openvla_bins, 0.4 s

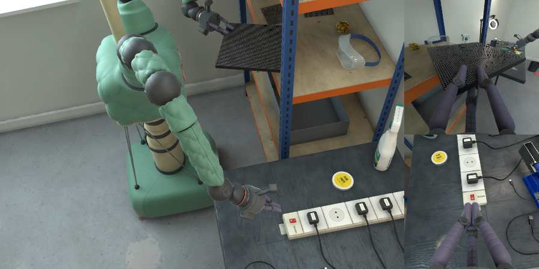R 246 244 1447, 79 33 52, 35 44 -82, 2. L 111 -421 1800, 67 53 -52, -70 23 -68, 24. Camera 1474, -12 -59 -80

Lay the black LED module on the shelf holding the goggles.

128 128 128 128 128 128 1 181 133 127 122 100 95 0
